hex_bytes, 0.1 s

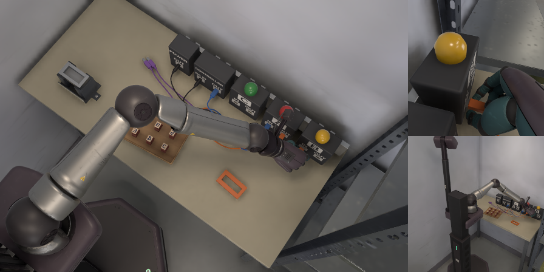R 293 1407 380, 29 87 39, 75 5 -66, 4, tips 15 37 123, 15 68 125, 6 43 72, -10 41 64, -21 39 57. Camera 1461, 0 96 29, 100 0 0

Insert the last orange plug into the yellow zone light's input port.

7F780B7FB8018007FFE89800800800800800800800800800800800800800800800
